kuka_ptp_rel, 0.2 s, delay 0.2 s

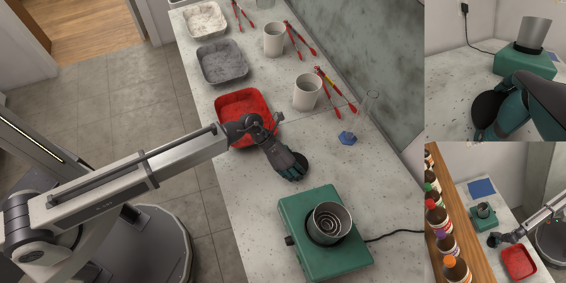R joints -57 85 223 -49 -68 119, 597 598 18, 38 35 -86, 76 -64 8, 87, tips 18 -5 122, 21 92 122, 4 101 123, -12 101 119, -28 97 101. Torso joints 596. Camera 655 152 903, -36 38 -85, 86 50 -14

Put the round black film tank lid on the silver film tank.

PTP_REL {A1 0.01, A2 2.53, A3 -1.9, A4 0.72, A5 -1.66, A6 -2.02}
GRIP(47.9)
SET_thumb({thumb_x -2.0, thumb_y -14.6, thumb_z 1.8})
SET_index({index_x -0.5, index_y 7.8, index_z -0.6})
SET_middle({middle_x -0.1, middle_y 2.1, middle_z -0.5})
SET_ring({ring_x 0.0, ring_y -1.0, ring_z 0.5})
SET_little({little_x 0.2, little_y -5.3, little_z 2.6})
